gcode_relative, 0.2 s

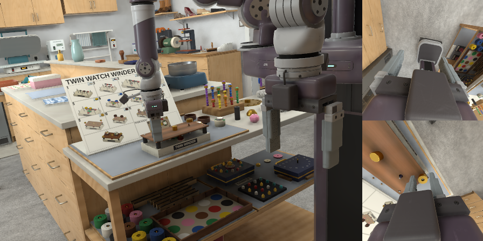R 319 -408 82, 0 1 -100, 44 90 0, 36. L 405 175 195, 0 0 -100, 0 -100 0, 94. Base. Camera 842 469 401, -56 -79 -26, -79 60 -10

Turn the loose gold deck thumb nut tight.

T1 G91 G1 X-0.2 Y1.1 Z-0.1 A0.0 B0.1 C6.7 S36.2
